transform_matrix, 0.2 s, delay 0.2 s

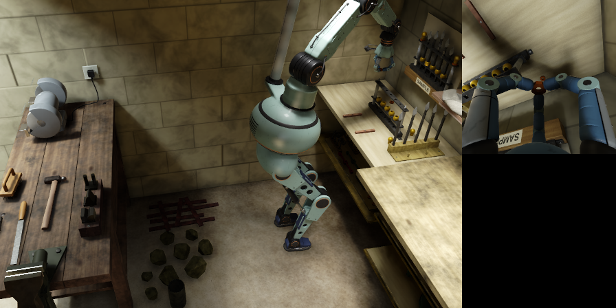R 487 256 896, 1 1 -100, 83 55 1, 20, tips 0 -18 131, 15 8 132, -16 9 132. Base. Camera -709 -1612 1963, 16 77 -62, 98 -20 0
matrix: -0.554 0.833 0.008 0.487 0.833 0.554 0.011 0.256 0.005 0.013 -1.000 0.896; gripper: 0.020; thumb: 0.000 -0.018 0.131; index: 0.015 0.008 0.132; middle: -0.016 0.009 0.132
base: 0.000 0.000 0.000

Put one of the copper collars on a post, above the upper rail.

matrix: -0.633 0.774 0.001 0.464 0.774 0.633 0.011 0.209 0.008 0.008 -1.000 0.895; gripper: 0.005; thumb: 0.000 -0.016 0.130; index: 0.010 0.006 0.129; middle: -0.012 0.006 0.129
